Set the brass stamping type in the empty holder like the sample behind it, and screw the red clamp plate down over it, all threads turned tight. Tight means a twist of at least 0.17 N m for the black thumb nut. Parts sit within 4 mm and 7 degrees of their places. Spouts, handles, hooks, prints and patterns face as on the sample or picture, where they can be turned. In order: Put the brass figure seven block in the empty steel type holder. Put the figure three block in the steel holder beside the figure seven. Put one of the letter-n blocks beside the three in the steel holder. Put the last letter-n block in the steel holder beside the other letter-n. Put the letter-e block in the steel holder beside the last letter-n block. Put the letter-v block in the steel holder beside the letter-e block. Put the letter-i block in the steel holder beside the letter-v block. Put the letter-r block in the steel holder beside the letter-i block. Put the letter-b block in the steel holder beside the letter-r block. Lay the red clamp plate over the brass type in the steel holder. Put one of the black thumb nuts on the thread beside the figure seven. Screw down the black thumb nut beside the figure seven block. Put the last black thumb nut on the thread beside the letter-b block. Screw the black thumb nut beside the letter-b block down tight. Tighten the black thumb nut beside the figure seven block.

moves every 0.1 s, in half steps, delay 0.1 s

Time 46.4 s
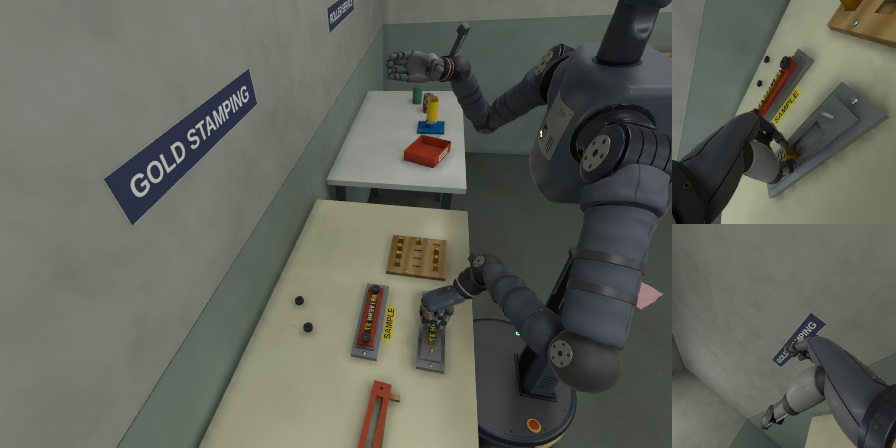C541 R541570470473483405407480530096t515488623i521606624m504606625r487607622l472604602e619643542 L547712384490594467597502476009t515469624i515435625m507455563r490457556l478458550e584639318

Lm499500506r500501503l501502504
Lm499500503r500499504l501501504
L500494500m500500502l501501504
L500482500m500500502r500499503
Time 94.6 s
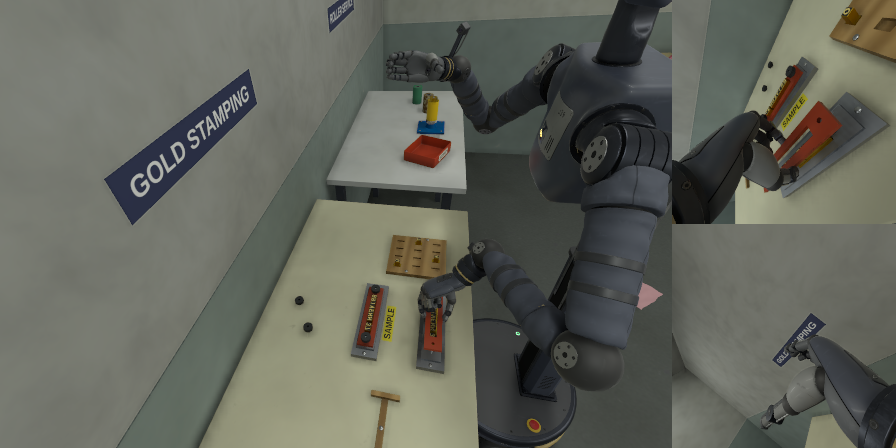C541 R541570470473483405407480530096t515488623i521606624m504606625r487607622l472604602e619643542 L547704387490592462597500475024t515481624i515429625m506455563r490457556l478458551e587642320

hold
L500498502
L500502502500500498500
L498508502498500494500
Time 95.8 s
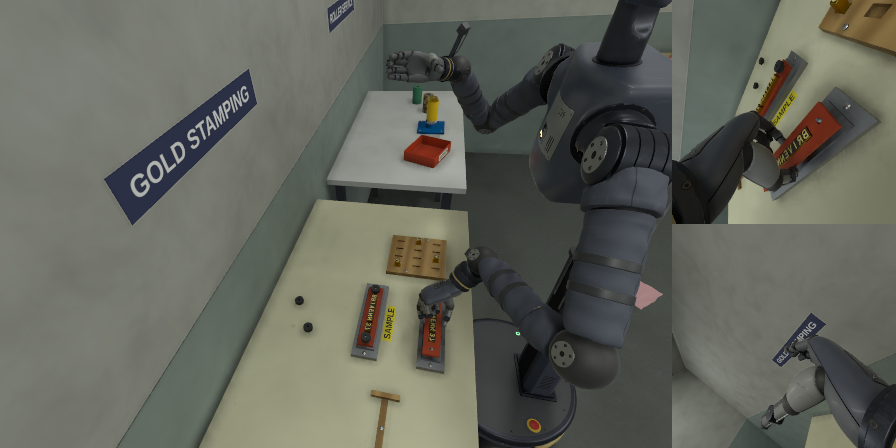C541 R541569470473483405407480530096t515488623i521606624m504606625r487607622l472604602e619643542 L547711387493592461597497475023t514480624i515428625m506455563r490457556l478458551e588644322

L500510500
hold
L502502500
hold
hold
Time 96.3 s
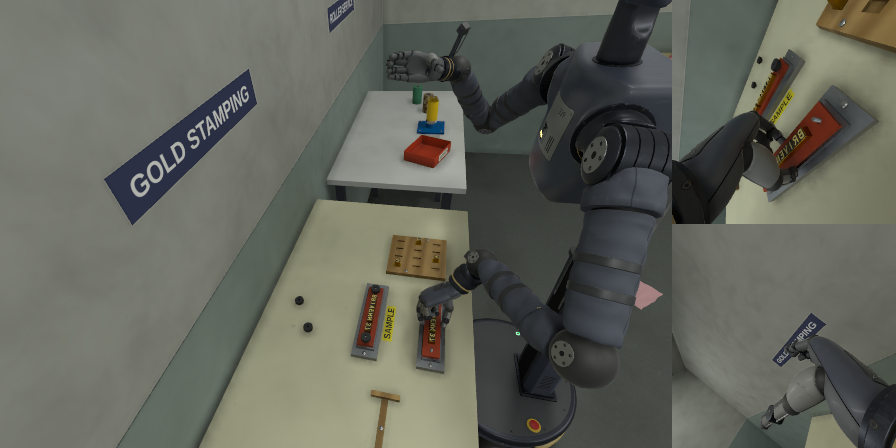C541 R541569470473483405407480530096t515488623i521606624m504606625r487607622l472604602e619643542 L547713387493592462597497475023t514480624i514428625m506455563r490457556l478458551e588645322

Lt501489498i502512498
Lt501500500i501500500
L500500500t500501500i500499500
L500500500t500502500i500498500
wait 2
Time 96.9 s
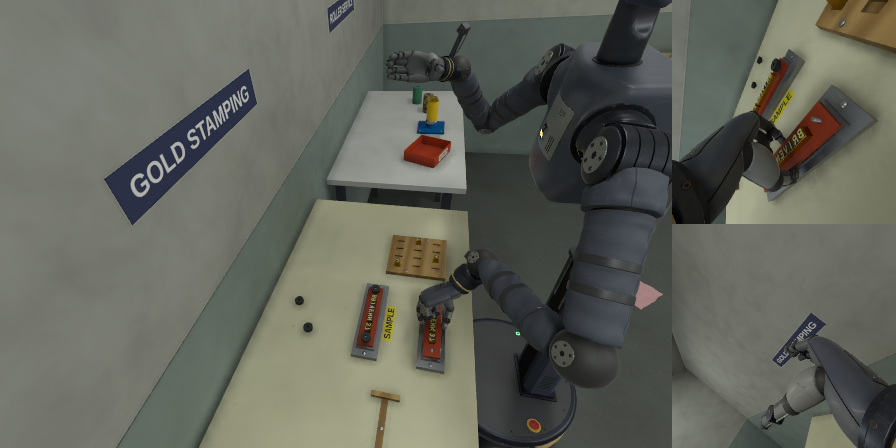C541 R541569470473483405407480530096t515488623i521606624m504606625r487607622l472604602e619643542 L547713387493592461597497475026t515483624i514427625m506455563r490457556l478458551e588645322

L500494500
L500482500
L488468500i500499500
L468456502500502500500t500499500m500501503r500501502l500501501
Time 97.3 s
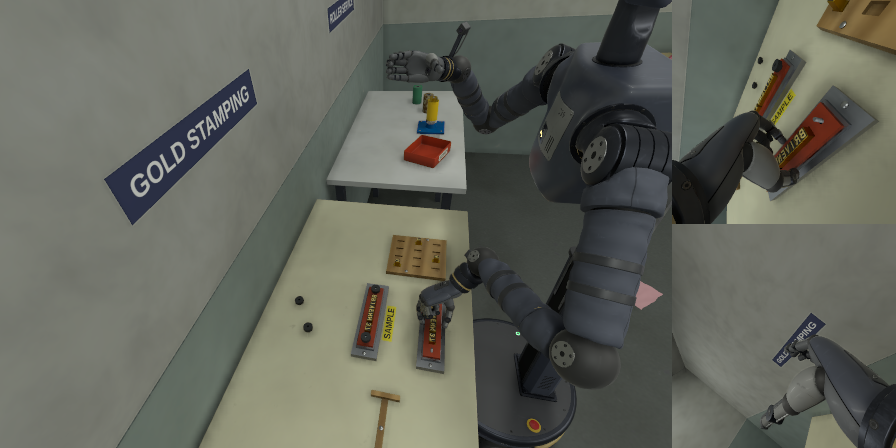C541 R541570470473483405407480530096t515488623i521606624m504606625r487607622l472604602e619643542 L547711387493592461597497475028t515484624i514426626m506455563r490457556l478458551e588644322

L440458503500504500500t500498500m500500506r500504504l501502505e464482499
L414472505500506500500m500500506r500501505l500501504e454482507
L400486505500506502500m500500506r500501503l501502504e456486513
L396494507500508502500m500501505r499499504l501501504
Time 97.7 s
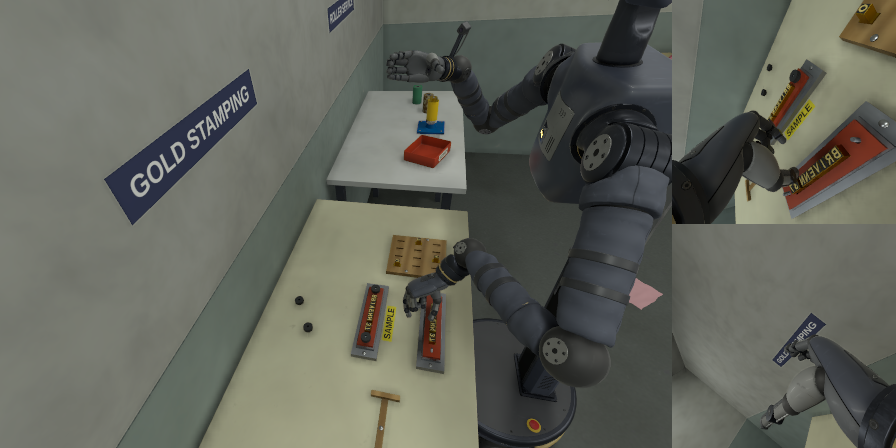C541 R541569470473483405407480530096t515488623i521606624m504606625r487607622l472604602e619643542 L535704387492592462596497473027t515482624i514425625m506456568r490459559l478460554e581641322

L396498505500510502500m500500502l501500504
L398498505500510502500m500500502r500499503
L398498507500510502500m500500502r500500502
L396498507500510502500l500500501
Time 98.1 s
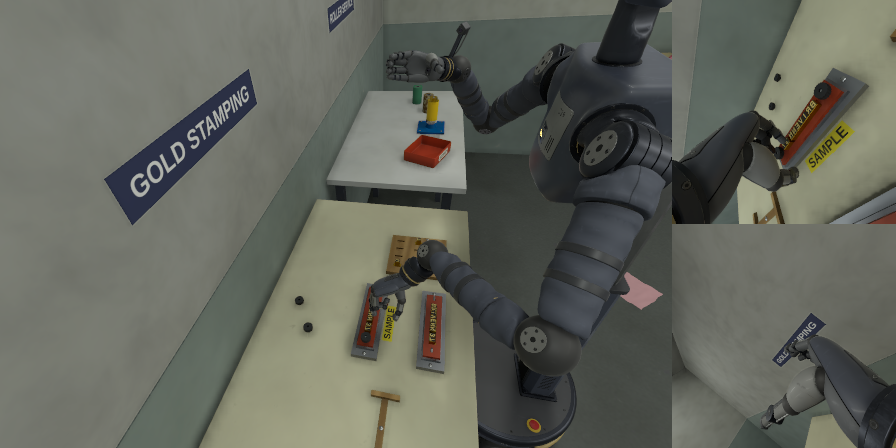C541 R541569470473483405407480530096t515488623i521606624m504606625r487607622l472604602e619643542 L512703388489592462594497466026t515482624i514425626m506456572r490458564l479461559e573639326

L396500505500512502500r500501501e456488529
L398500505500512502500r500501501e456486531
L398500505502510502500e457490539
L398500505502508502500e457490545
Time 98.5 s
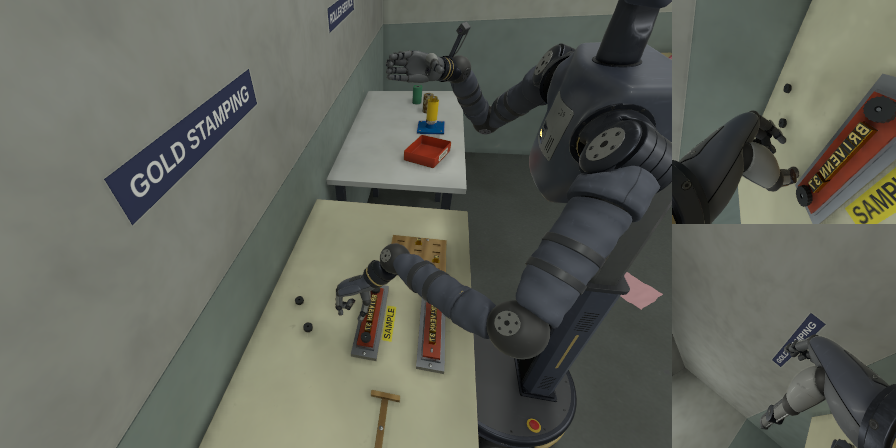C541 R541570470473483405407480530096t515488623i521606624m504606625r487607622l472604602e619643542 L491703389485591462591498459026t515482624i514425626m506457574r490459565l479461560e563637333

L402502505500508504500
L408506507500508504500
L426512505500506502500
L454518503
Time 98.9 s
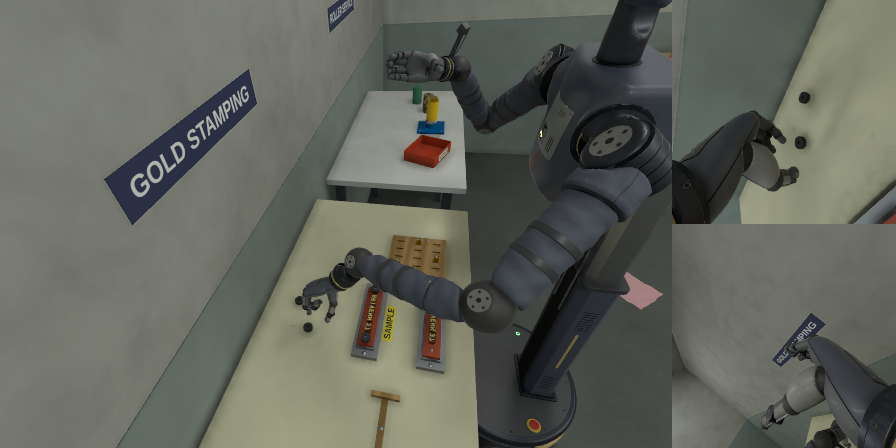C541 R541569470473483405407480530096t515488623i521606624m504606625r487607622l472604602e619643542 L469703391482591464589499454026t515482624i514425626m506457574r490459566l479461560e554636344

L478518500
hold
hold
L502500500
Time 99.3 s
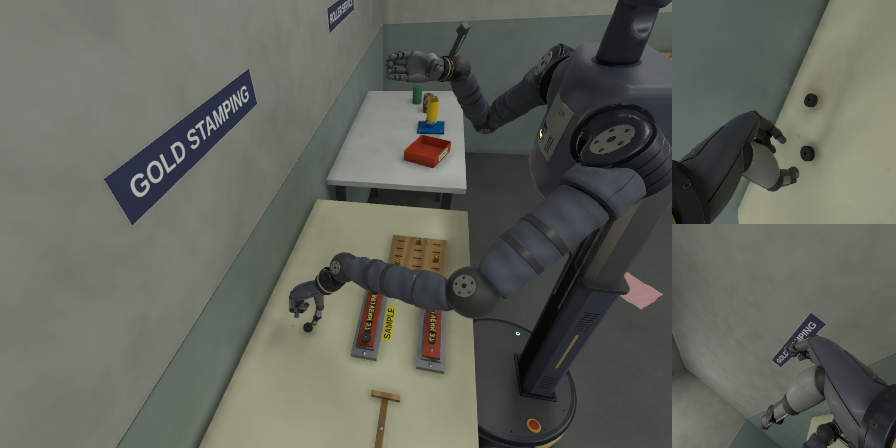C541 R541570470473483405407480530096t515488623i521606624m504606625r487607622l472604602e619643542 L460706391481591464588500452026t515482624i514425626m506457574r490459566l479461560e551635350

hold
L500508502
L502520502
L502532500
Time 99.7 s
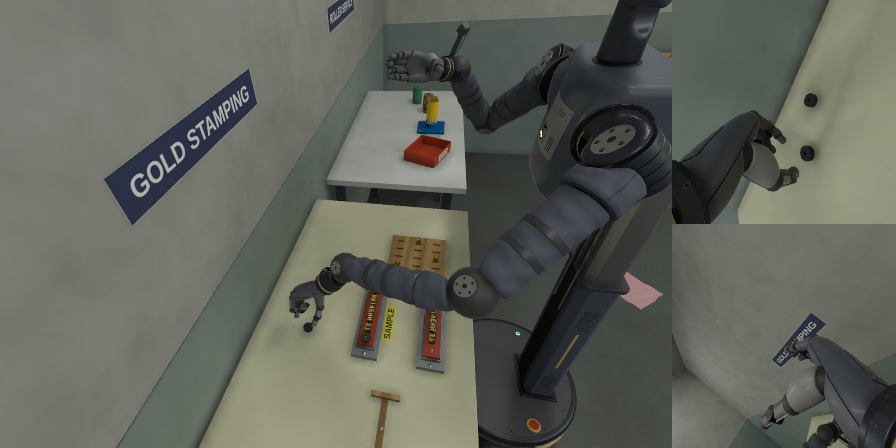C541 R541570470473483405407480530096t515488623i521606624m504606625r487607622l472604602e619643542 L460707391481591464588500452026t515482624i514425626m506457574r490459566l479461560e551636351

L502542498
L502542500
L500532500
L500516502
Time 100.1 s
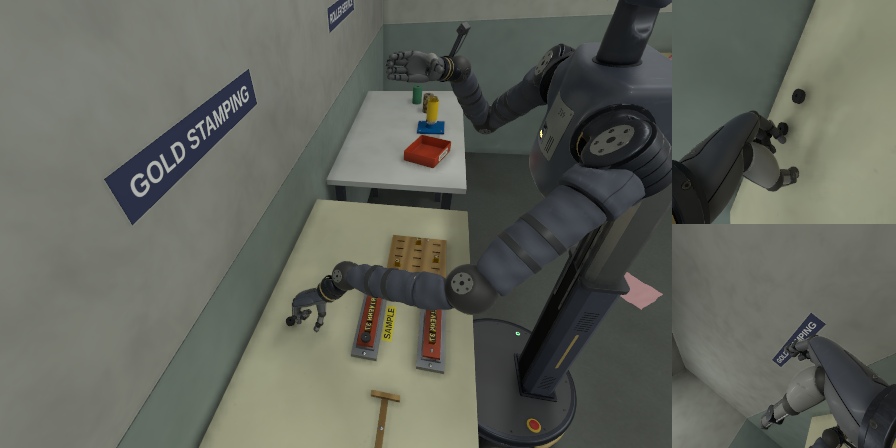C541 R541570470473483405407480530096t515488623i521606624m504606625r487607622l472604602e619643542 L460715391481591464588500452026t515482624i514425626m506457574r490459566l479461560e551638355

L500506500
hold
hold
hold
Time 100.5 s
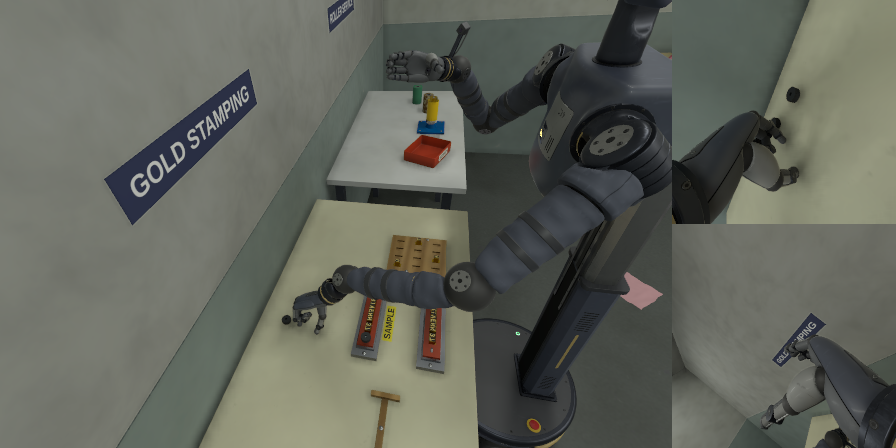C541 R541569470473483405407480530096t515488623i521606624m504606625r487607622l472604602e619643542 L460718391481591464588500452026t515482624i514425626m506457574r490459566l479461560e551639357

L500488500
L500474500
L494456502
L486440504
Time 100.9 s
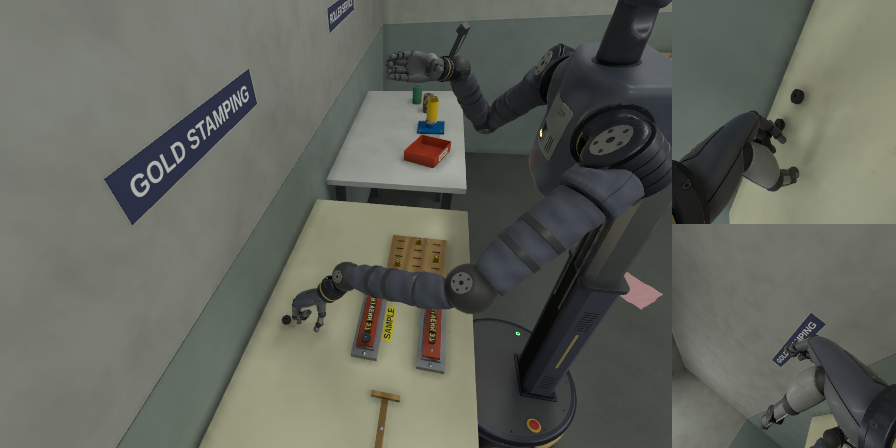C541 R541570470473483405407480530096t515488623i521606624m504606625r487607622l472604602e619643542 L460715391481591464588500452026t515482624i514425626m506457574r490459566l479461560e551638355

L468428514e474466498
L452426521
L444434525
L444448525
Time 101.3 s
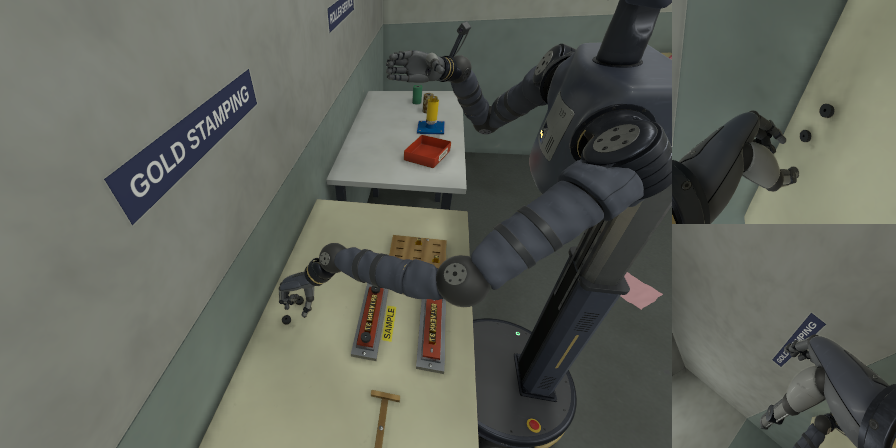C541 R541569470473483405407480530096t515488623i521606624m504606625r487607622l472604602e619643542 L452699395480591464588500452026t515482624i514425626m506457574r490459566l479461560e546632355

L456462521500502500500
L472476514
L486490506
hold
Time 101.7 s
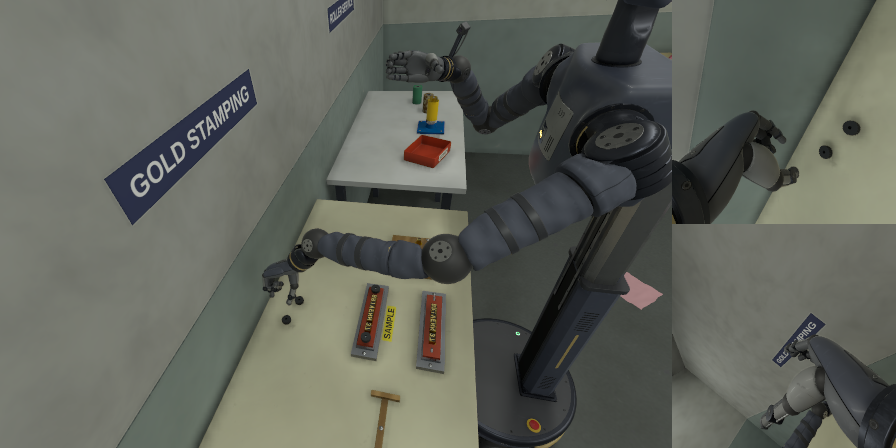C541 R541570470473483405407480530096t515488623i521606624m504606625r487607622l472604602e619643542 L444692398481591464587499451026t515482624i514425626m506457574r490459566l479461560e541627364

hold
hold
R500502500
R500510500e502510500 L500510500e500508498
R500526500e500526500 L500526500e500524498
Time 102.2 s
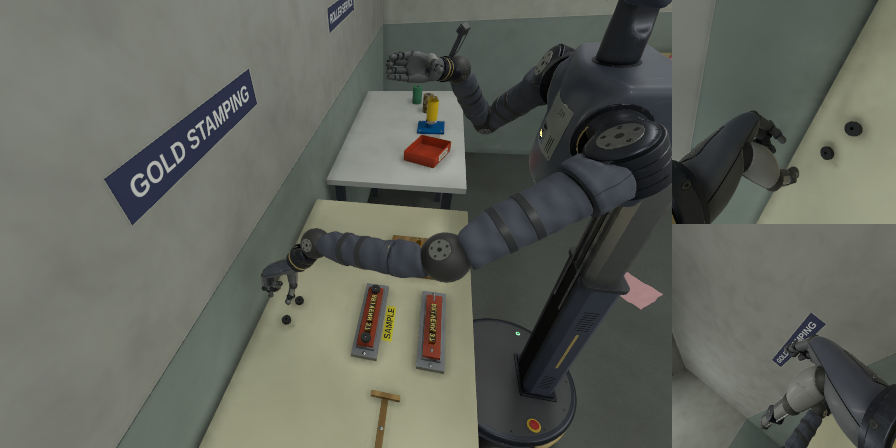C541 R541570470473483405407480530096t515488623i521606624m504606625r487607622l472604602e619643542 L443692398480591464587500451026t515482624i514425626m506457574r490459566l479461560e541626365

R500540500e502540500 L500540500e500540500
R500548500e506544500 L500548500e500544504
R500548500e508544500 L500550500e500544504
R500542500e502542500 L500544500e500542502
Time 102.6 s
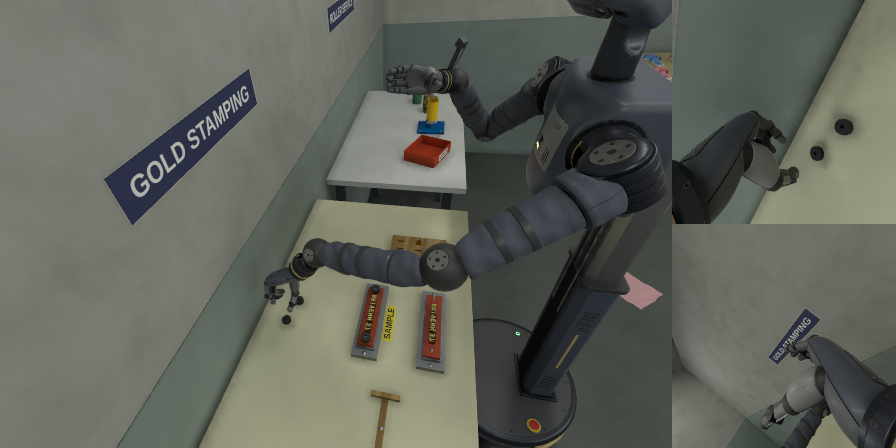C541 R541578470473483405407480530096t515488623i521606624m504606625r487607622l472604602e620651542 L443700398480591464587500451026t515482624i514425626m506457574r490459566l479461560e541633365

R500530500e490538500 L500530500e500538494
R500514500e490522502 L500512500e498522492
hold
hold
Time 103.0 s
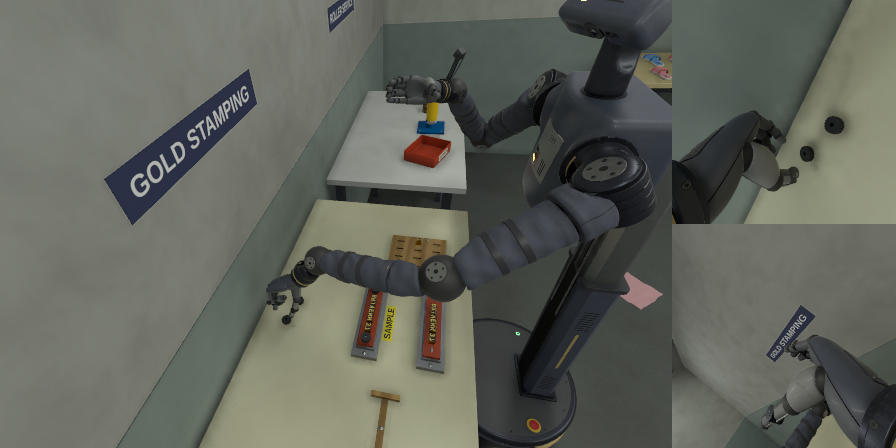C541 R541585470473483405407480530096t515488623i521606624m504606625r487607622l472604602e619658542 L443707398480591464587500451026t515482624i514425626m506457574r490459566l479461560e540641365

hold
R502500500
L500504500
L502514500
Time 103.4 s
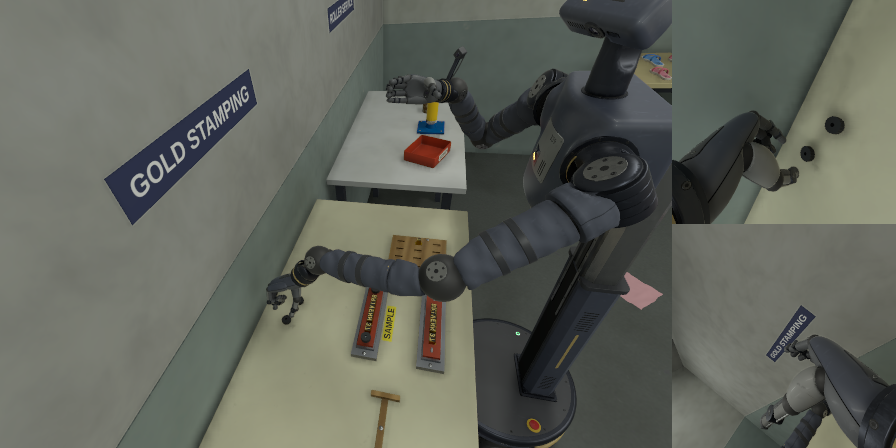C541 R541584470473483405407480530096t515488623i521606624m504606625r487607622l472604602e619658542 L443706398480591464587500451026t515482624i514425626m506457574r490459566l479461560e540641365

L504526500
L502538500
L500544500
L502536502
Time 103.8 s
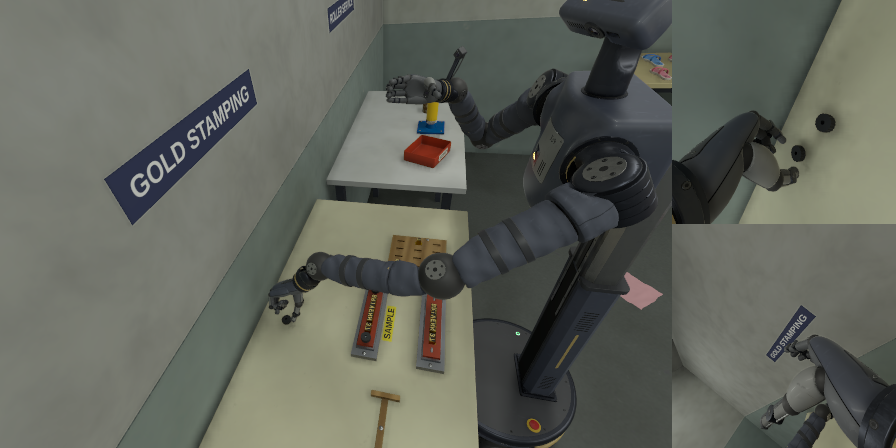C541 R541584470473483405407480530096t515488623i521606624m504606625r487607622l472604602e619658542 L444712398480591464587500451026t515482624i514425626m506457574r490459566l479461560e541642367

L502524500
L500512498
L500504498
hold
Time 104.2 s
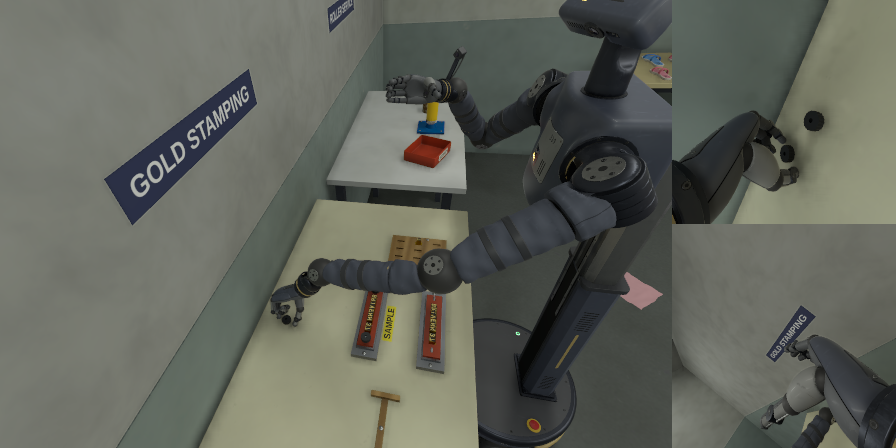C541 R541584470473483405407480530096t515488623i521606624m504606625r487607622l472604602e619658542 L444718398480591464587500451026t515482624i514425626m506457574r490459566l479461560e541644371

hold
Lt500496500i500505500
Lt500495500i500506500
Lt500495500i500506500
Lt500496500i500506500
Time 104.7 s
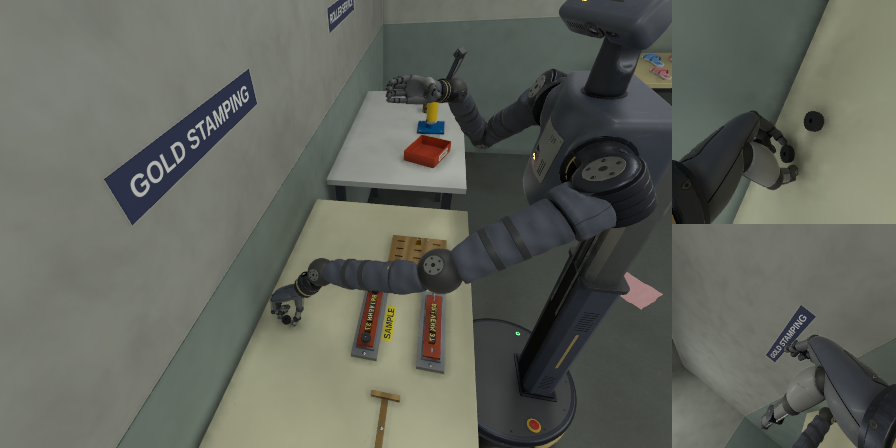C541 R541584470473483405407480530096t515488623i521606624m504606625r487607622l472604602e619658542 L444718399480591464587500451020t515478624i515429626m506457574r490459566l479461560e541644372

Lt500496500i500506500
Lt500496500i501506500
Lt500496500i501507500
Lt500499499i500503499
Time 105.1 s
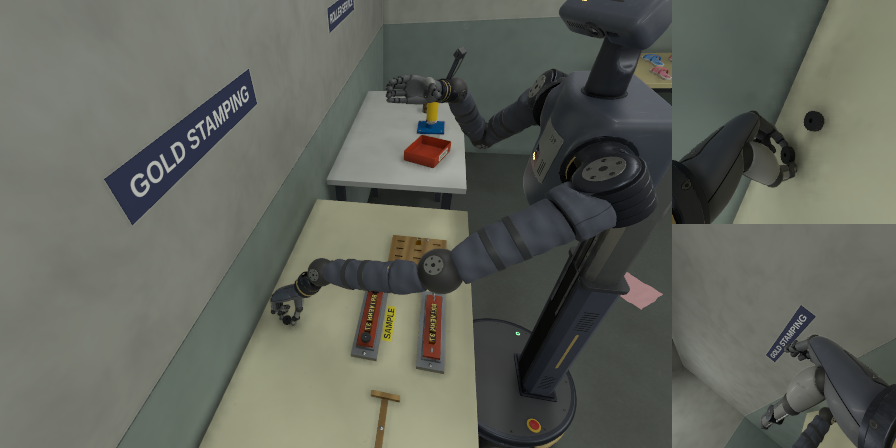C541 R541584470473483405407480530096t515488623i521606624m504606625r487607622l472604602e619658542 L444718399480591464587500451014t515474624i515435626m506457574r490459566l479461560e541644372

Lt501494499i501507498m500500499r500500499l500500499
Lt501489497i501510496m500500497r500500497l501500497
L500498500t501487497i501511497
L500488500t501487497m500500497r500500497l501499497
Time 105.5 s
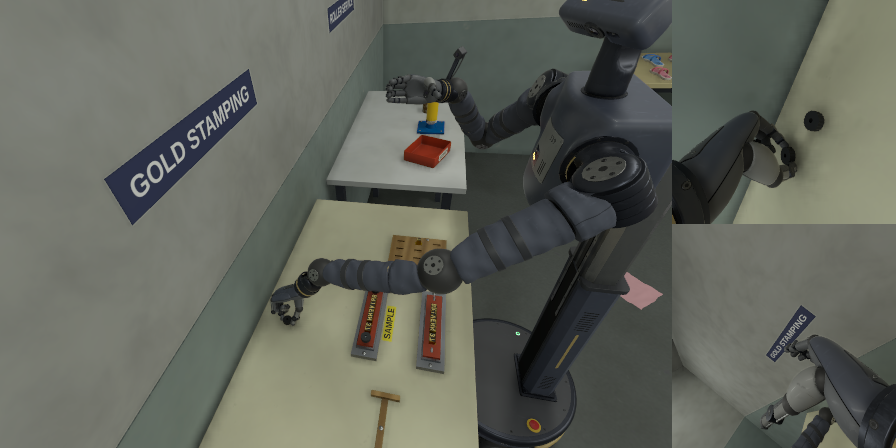C541 R541584470473483405407480530096t515488623i521606624m504606625r487607622l472604602e619658542 L444718398480591464587500451012t515474624i515437625m506456572r490459564l479461558e541644372

L502474500i502511497m500500497r500500497
L508452496500498500500m500500497l500500498
L522436492500496500500m500500497r500500497l500500498
L548440483500496500500
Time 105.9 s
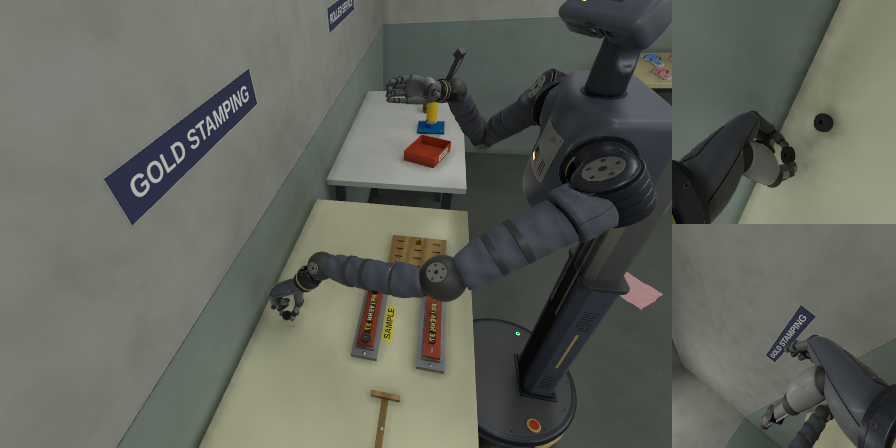C541 R541585470473483405407480530096t515488623i521606624m504606625r487607622l472604602e619658542 L445710398480591464588500452012t515473624i516437626m506456569r490460560l479460555e542643366

L574458475500494500500m500500497r500499497l500499498
L590478469500494498500e539506405
L598492467502494498500m500500497r500499498l500499498e543504411
L598502467500492498500e545506423
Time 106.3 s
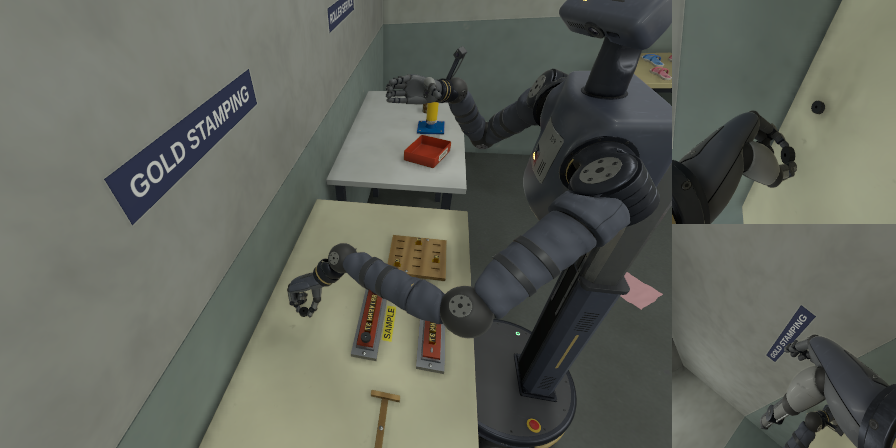C541 R541584470473483405407480530096t515488623i521606624m504606625r487607622l472604602e619658542 L462702393482591463590500456012t515473624i516437626m507456565r490459557l478459553e548644346

L598504469500490498500e545504433
L598502469500490498500t502488497m500499499r500499499l500499499
L598500469500492500500
L598502467500492500500
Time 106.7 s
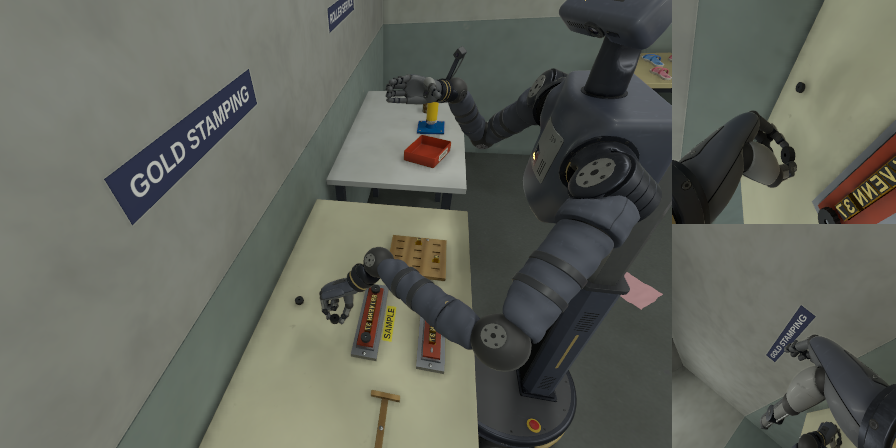C541 R541584470473483405407480530096t515488623i521606624m504606625r487607622l472604602e619658542 L483702386484591463592500462012t515473624i516437626m507456563r490458556l478458551e558645331

L598504467500490498500
L598502467500490498500
L598502469500492498500e541482453
L598502469500492498500e537478457
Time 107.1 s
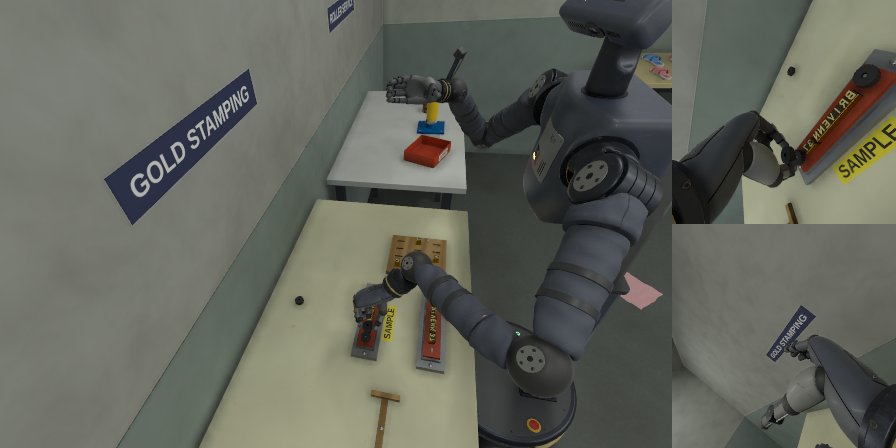C541 R541584470473483405407480530096t515488623i521606624m504606625r487607622l472604602e619658542 L502702380486591462594501467012t515473624i516437626m507455563r490458556l478458551e569643319

L598502467498492498500
L596502467498492498500
L596502469500494498500
L592504471500494498500
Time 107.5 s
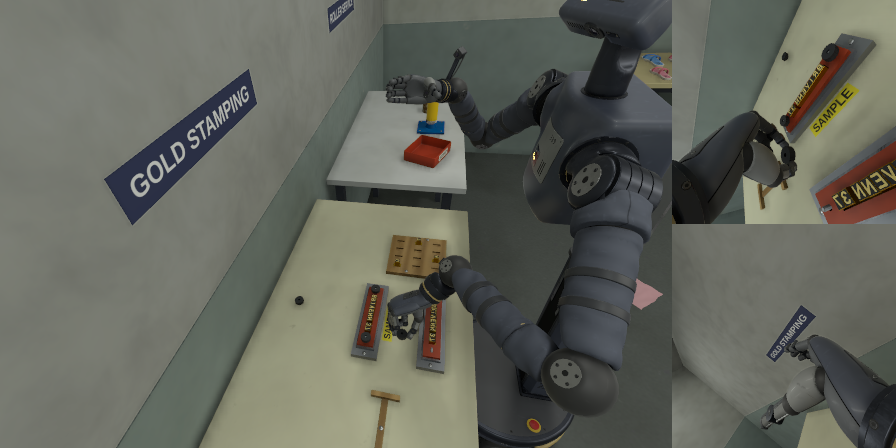C541 R541584470473483405407480530096t515488623i521606624m504606625r487607622l472604602e619658542 L526702372489591461596500473012t515473624i516437626m507455563r490458556l478458551e578639310

L582508473
L558514481500496500500
L532516488
L514512496
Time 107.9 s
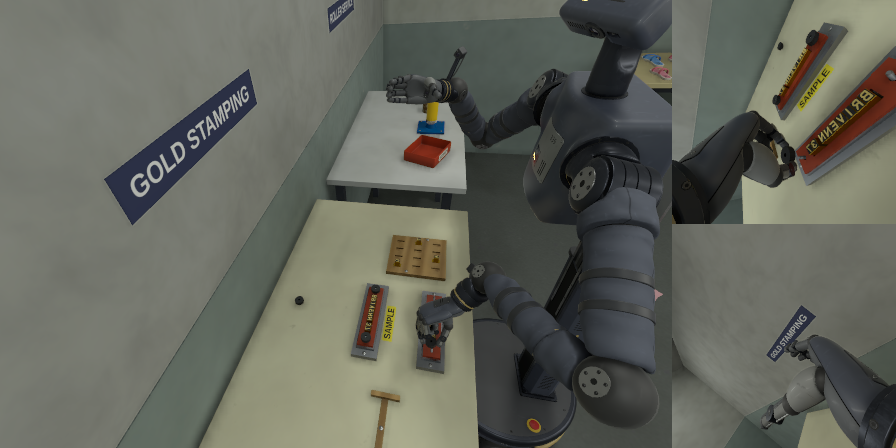C541 R541584470473483405407480530096t515488623i521606624m504606625r487607622l472604602e619658542 L541704367490592461597500476012t515473624i516437626m507455563r490458556l478458551e585634304

hold
hold
hold
L496504500498500502500
L494510500
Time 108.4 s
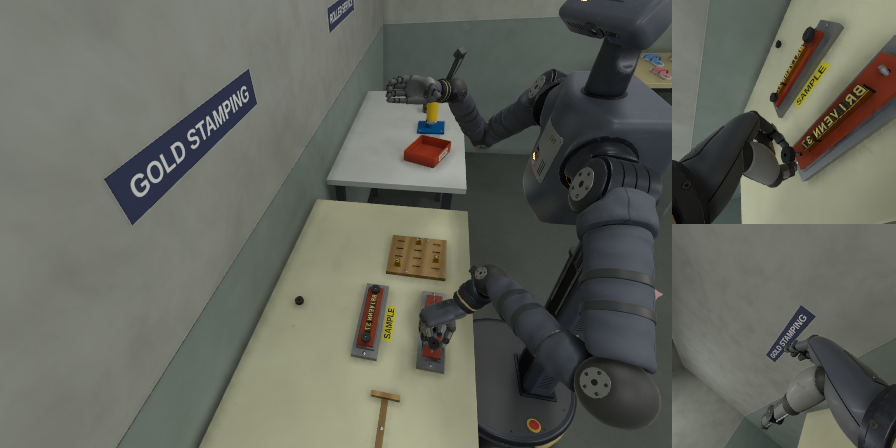C541 R541584470473483405407480530096t515488623i521606624m504606625r487607622l472604602e619658542 L542705367490591461597500476012t515473624i516437626m507455563r490458556l478458551e586634304

L496514500498500502500
L498514500
L500512500
L502512500
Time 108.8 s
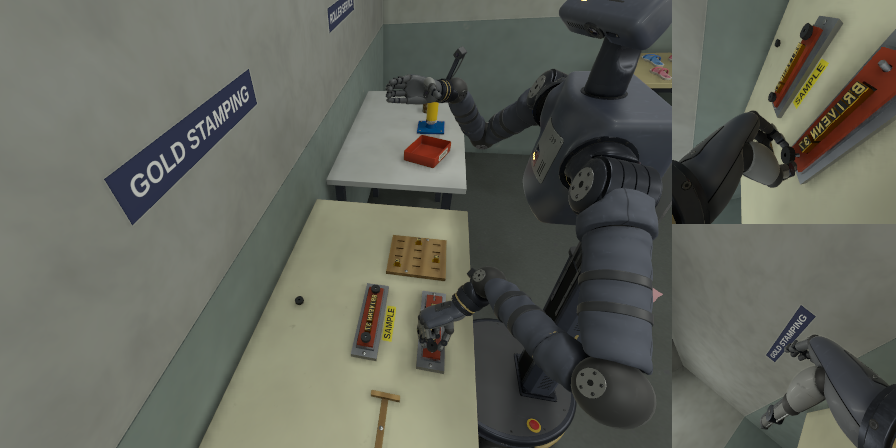C541 R541584470473483405407480530096t515488623i521606624m504606625r487607622l472604602e619658542 L541708367489591459597501476012t515473624i516437626m507455563r490458556l478458551e586637305

hold
L500502500
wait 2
Lt501494499i501506499
L500498500t500501500i500501500
Lt500502500i500499500
Lt500503500i500498500
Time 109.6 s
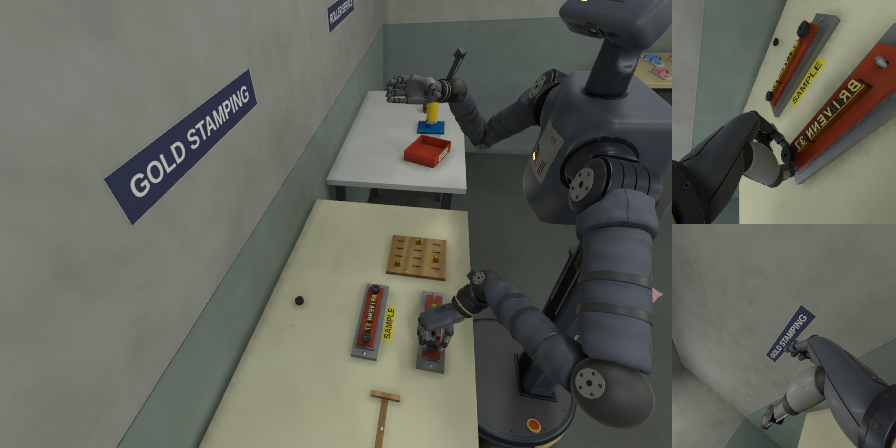C541 R541584470473483405407480530096t515488623i521606624m504606625r487607622l472604602e619658542 L542709367489591460597501476013t516474624i516436626m507455563r490458556l478458551e586637305

Lt500503500i500496500
Lt500507500i500491500m500501503r500501502l500501501
Lt500514500i500484499m500500506r500503503l501502504
Li500485499m500501507r500501506l500501503
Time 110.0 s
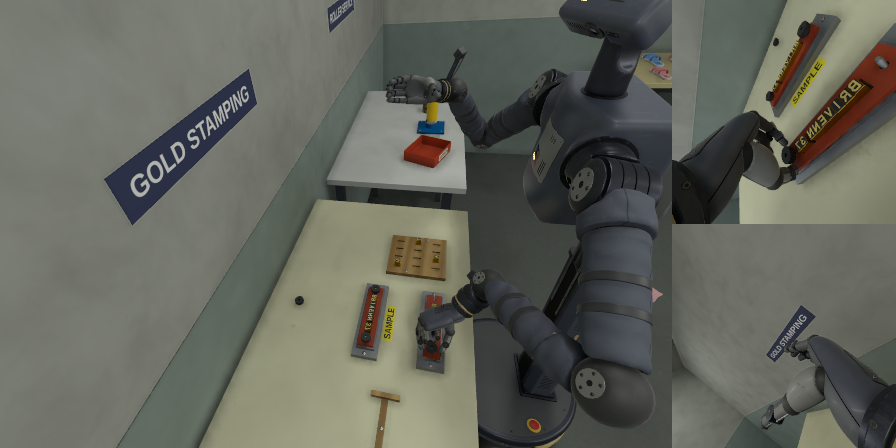C541 R541584470473483405407480530096t515488623i521606624m504606625r487607622l472604602e619658542 L542709367489591460597501476023t515480624i516428626m507456565r490458557l478458552e586637305

Lm500500506r500501504l501502505
Lm500500505r500500503l500500503
Lr500500502l500500503
Lr500500502l500500502
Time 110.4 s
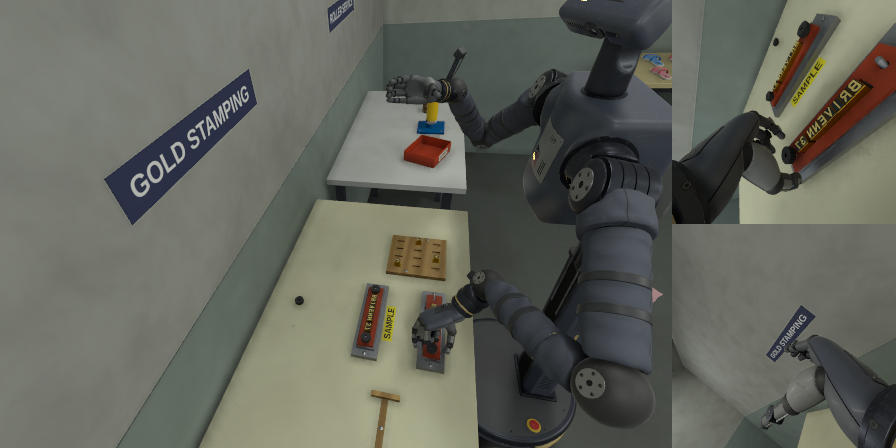C541 R541584470473483405407480530096t515488623i521606624m504606625r487607622l472604602e619658542 L542709367489591460597501476039t515490624i516416625m507456573r490460562l478460557e586637305

L502498498504500498500r500500502
L504496496514500496500r500500502
L506496494524500494500i499500500r500500502l501500501
L506498492530500492500
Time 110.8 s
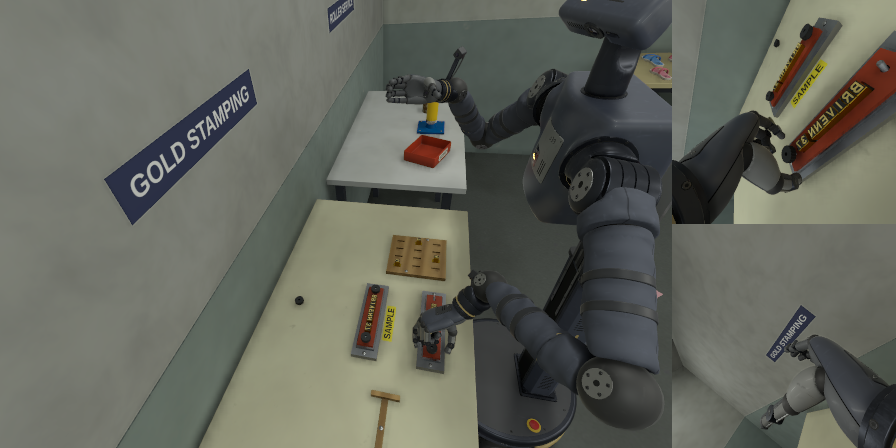C541 R541584470473483405407480530096t515488623i521606624m504606625r487607622l472604602e619658542 L542709366491594466597501476040t515491624i516416625m507456574r490460565l478460558e587634304

L506496492532500492500l500501501
L504496492532500492500
L506496494530500490500
L506496494526500492500
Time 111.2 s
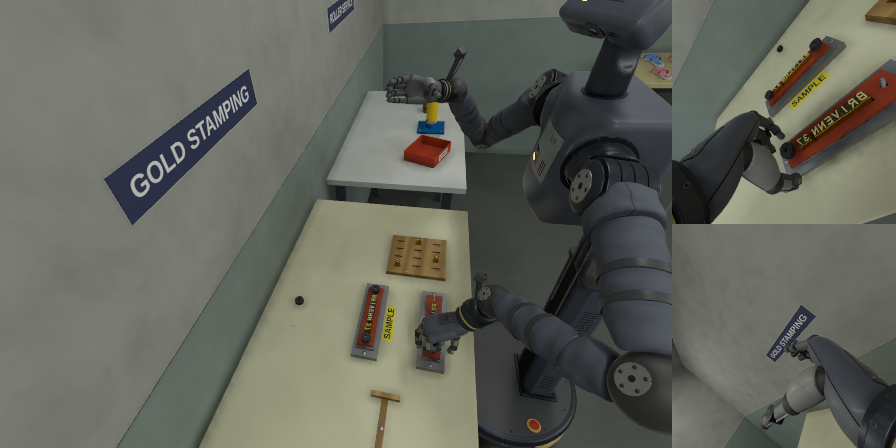C541 R541584470473483405407480530096t515488623i521606624m504606625r487607622l472604602e619658542 L544708366497599489597500476040t515491624i515416625m507456574r490460566l478461560e589621298

L504498494518500496500
L502498498510500498500
hold
L500500500
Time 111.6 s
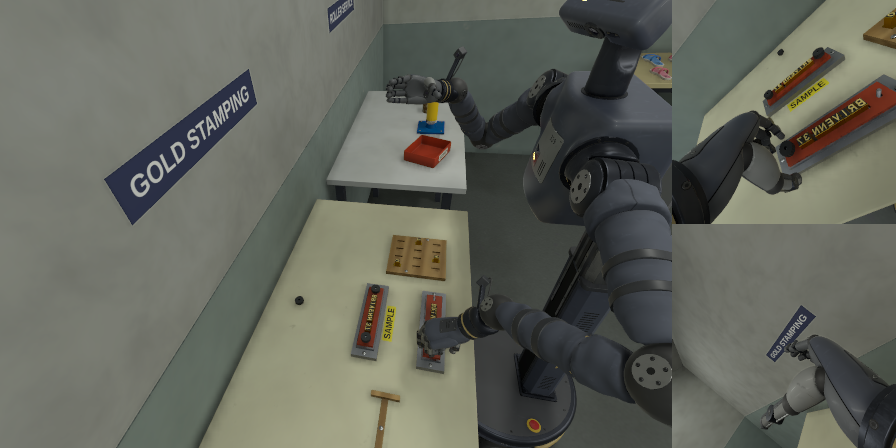C541 R541584470473483405407480530096t515488623i521606624m504606625r487607622l472604602e619658542 L545708365500600500597500476040t515491624i515416625m507456574r490460566l478461560e590613296

hold
L504500498
L512500496
L518500504
L520498516
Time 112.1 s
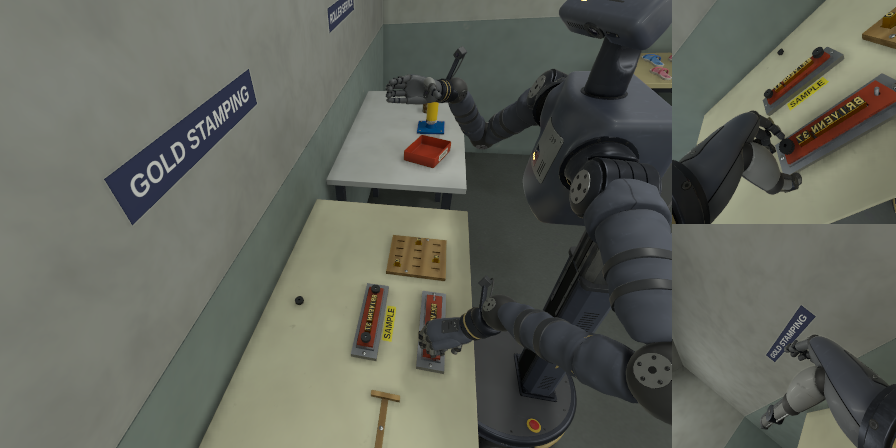C541 R541584470473483405407480530096t515488623i521606624m504606625r487607622l472604602e619658542 L546708365500600500597500476040t515491624i515416625m507456574r490460566l478461560e590613296

L526498518
L532498510i501503501
L532500498i501506501
L528504482i501508501
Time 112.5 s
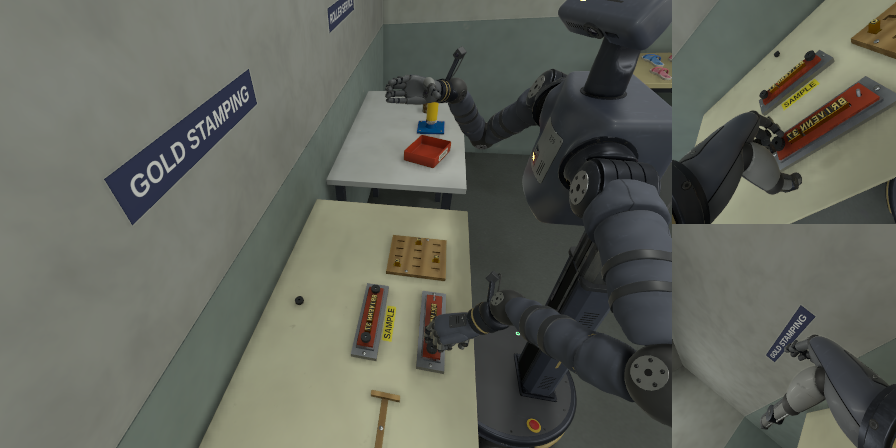C541 R540585470473483405407480530096t515488623i521606624m504606625r487607622l472604602e619658542 L551707368500600500597500476042t515491624i515410625m507456574r490460566l478461560e591614296

L518506468i500509500
L503506460i498508500
L487506460i498504500
L474504472i498499500
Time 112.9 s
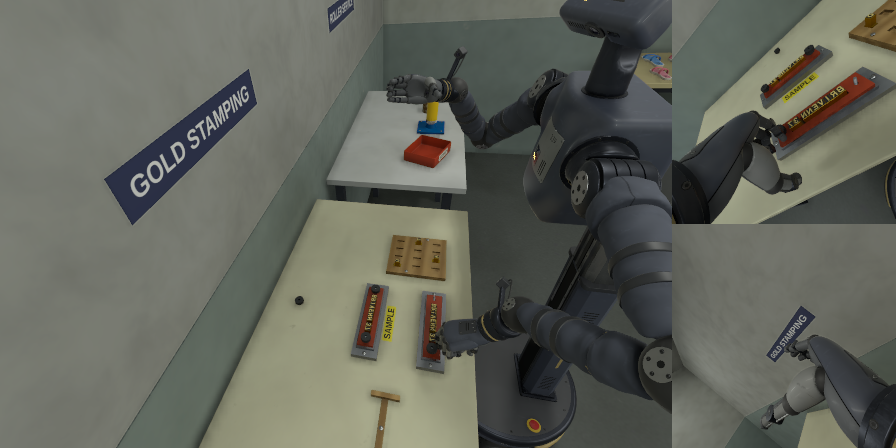C541 R541584471473483405407480530096t515488623i521606624m504606625r487607622l472604602e619658542 L555708364500600500597500475037t515491624i517421626m507456574r490460566l478461560e591609295

L468502488i498496500
L466500506i498493500
L472500520i499491500
L482498530i500490500
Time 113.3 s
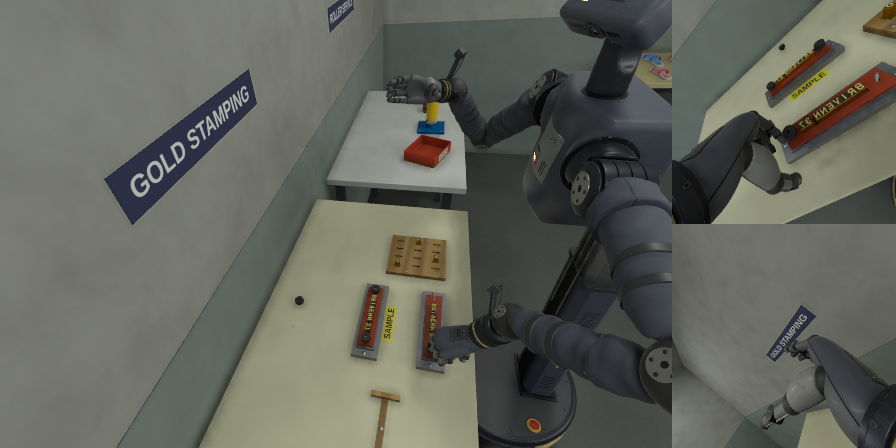C541 R541584470473483405407480530096t515488623i521606624m504606625r487607622l472604602e619658542 L548708360500600500597500477036t515490624i514423625m507456574r490460566l478461560e591608295

L497496538500502500500i501492499
L513494536i502497500
L524494526
L532496512i502502500
